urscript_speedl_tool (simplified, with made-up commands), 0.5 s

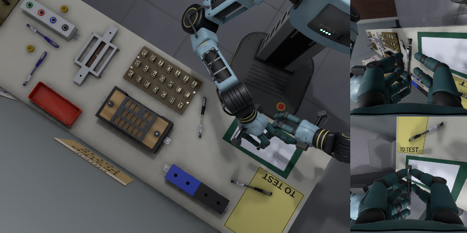R 266 1018 43, 49 72 -48, -67 67 32, 4, tips 19 -9 130, 19 12 131, -19 11 131, -19 -10 131. L 313 1028 90, -67 67 33, 49 73 -48, 21, tips 19 19 131, 19 -18 131, -19 -18 131, -19 18 131. Base. Camera 1186, -1 99 11, 100 1 0

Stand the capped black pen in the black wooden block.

right: speedl(in_tool([0.154, 0.016, -0.008, 0.05, 0.38, -0.54]), a=5)
right: rq_move(255)
right: set_thumb([0.000, 0.000, 0.000])
right: set_index([0.000, 0.000, 0.000])
right: set_middle([0.000, 0.000, 0.000])
right: set_ring([0.000, 0.000, 0.000])
left: speedl(in_tool([0.001, -0.001, -0.044, 0.00, 0.00, 0.00]), a=5)
left: rq_move(206)
left: set_thumb([0.000, 0.000, 0.000])
left: set_index([0.000, 0.000, 0.000])
left: set_middle([0.000, 0.000, 0.000])
left: set_ring([0.000, 0.000, 0.000])
set_base([0.000, 0.000, 0.000])
